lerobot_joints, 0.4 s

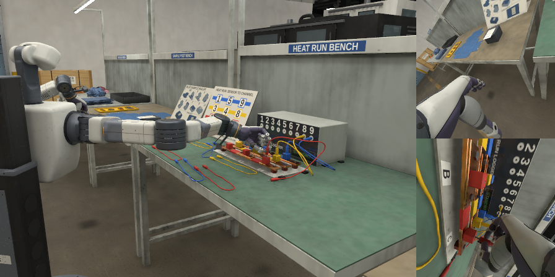R joints 82 113 -87 95 24 -67 15, 250 -858 904, -49 -73 -47, 82 -57 3, 1, tips 18 35 106, 19 57 108, 7 44 67, -10 41 60, -22 40 54. L joints 89 36 -65 105 61 -97 60, 582 128 944, 0 0 -100, -100 0 0, 96, tips 15 12 123, 21 -106 124, 4 -106 125, -13 -107 122, -28 -104 102. Torso joints 510. Base. Camera -1006 -824 1252, 96 16 -23, 16 -99 0
{"right_j1.pos": 82.1, "right_j2.pos": 112.9, "right_j3.pos": -86.5, "right_j4.pos": 95.4, "right_j5.pos": 23.6, "right_j6.pos": -66.5, "right_j7.pos": 14.5, "right_grip.pos": 1, "right_thumb_x.pos": 18.0, "right_thumb_y.pos": 34.9, "right_thumb_z.pos": 106.4, "right_index_x.pos": 19.0, "right_index_y.pos": 57.1, "right_index_z.pos": 108.2, "right_middle_x.pos": 6.8, "right_middle_y.pos": 44.1, "right_middle_z.pos": 67.3, "right_ring_x.pos": -10.1, "right_ring_y.pos": 41.3, "right_ring_z.pos": 59.9, "right_little_x.pos": -21.6, "right_little_y.pos": 40.4, "right_little_z.pos": 54.1, "left_j1.pos": 88.6, "left_j2.pos": 36.0, "left_j3.pos": -65.4, "left_j4.pos": 104.6, "left_j5.pos": 60.6, "left_j6.pos": -97.0, "left_j7.pos": 60.1, "left_grip.pos": 100, "left_thumb_x.pos": 15.1, "left_thumb_y.pos": 12.0, "left_thumb_z.pos": 123.1, "left_index_x.pos": 21.1, "left_index_y.pos": -105.7, "left_index_z.pos": 124.2, "left_middle_x.pos": 4.0, "left_middle_y.pos": -106.2, "left_middle_z.pos": 125.3, "left_ring_x.pos": -12.5, "left_ring_y.pos": -106.9, "left_ring_z.pos": 121.5, "left_little_x.pos": -28.1, "left_little_y.pos": -104.4, "left_little_z.pos": 102.2, "t1.pos": 509.7, "forward.pos": 0.0, "left.pos": 0.0, "turn_left.pos": 0.0}

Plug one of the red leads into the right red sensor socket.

{"right_j1.pos": 82.0, "right_j2.pos": 112.9, "right_j3.pos": -87.1, "right_j4.pos": 95.5, "right_j5.pos": 23.3, "right_j6.pos": -66.3, "right_j7.pos": 15.2, "right_grip.pos": 0, "right_thumb_x.pos": 18.5, "right_thumb_y.pos": 42.9, "right_thumb_z.pos": 102.4, "right_index_x.pos": 19.5, "right_index_y.pos": 50.6, "right_index_z.pos": 104.7, "right_middle_x.pos": 6.8, "right_middle_y.pos": 44.2, "right_middle_z.pos": 66.5, "right_ring_x.pos": -10.1, "right_ring_y.pos": 41.3, "right_ring_z.pos": 59.4, "right_little_x.pos": -21.3, "right_little_y.pos": 40.4, "right_little_z.pos": 54.2, "left_j1.pos": 88.6, "left_j2.pos": 36.0, "left_j3.pos": -65.4, "left_j4.pos": 104.6, "left_j5.pos": 60.6, "left_j6.pos": -97.0, "left_j7.pos": 60.1, "left_grip.pos": 100, "left_thumb_x.pos": 15.1, "left_thumb_y.pos": 12.0, "left_thumb_z.pos": 123.1, "left_index_x.pos": 21.1, "left_index_y.pos": -105.7, "left_index_z.pos": 124.2, "left_middle_x.pos": 4.0, "left_middle_y.pos": -106.2, "left_middle_z.pos": 125.3, "left_ring_x.pos": -12.5, "left_ring_y.pos": -106.9, "left_ring_z.pos": 121.5, "left_little_x.pos": -28.1, "left_little_y.pos": -104.4, "left_little_z.pos": 102.2, "t1.pos": 509.7, "forward.pos": 0.0, "left.pos": 0.0, "turn_left.pos": 0.0}
